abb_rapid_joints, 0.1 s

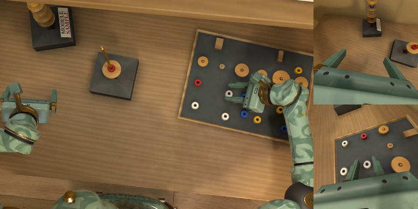R joints 94 66 -78 78 -77 85 -100, 604 -341 45, 14 69 -71, 98 -20 0, 36. L joints 149 54 -103 138 117 -117 118, 504 248 218, 64 24 -73, 8 -97 -24, 110. Torso joints 148. Base. Camera 323 -120 1154, 19 2 -98, 10 -100 0
T_ROB_R: MoveAbsJ [94.3,65.6,-78.5,77.7,-77.0,85.1,-99.9], vmax, fine, tool0;
T_ROB_R: g_MoveTo 36.2;
T_ROB_L: MoveAbsJ [148.8,54.4,-102.7,138.0,117.1,-116.8,117.9], vmax, fine, tool0;
T_ROB_L: g_MoveTo 110.0;
Set_torso [147.9];
Set_base [0.0,0.0,0.0];

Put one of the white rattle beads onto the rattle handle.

T_ROB_R: MoveAbsJ [94.0,65.6,-78.5,77.9,-77.0,84.7,-99.8], vmax, fine, tool0;
